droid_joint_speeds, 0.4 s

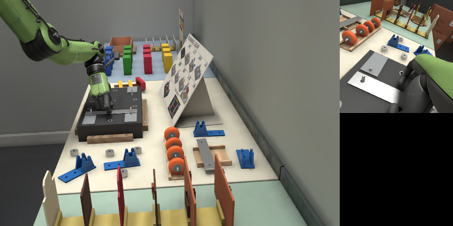R joints 11 23 63 -107 164, 328 -435 64, 4 -23 -97, -99 -16 -1, 24, tips 17 20 107, 17 73 108, 6 44 74, -10 40 66. Torso joints 886. Base. Camera -848 -768 566, 91 10 -39, 10 -100 -3

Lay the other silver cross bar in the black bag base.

[-0.49, 0.09, 1.08, -0.26, 0.11, 0.75, 0.000, 0.000, 0.000, 0.000, 0.000, 0.000, 0.000, 0.000, 0.000, 0.000, 0.000, 0.000, 0.000, 0.000, 0.000, 0.000]
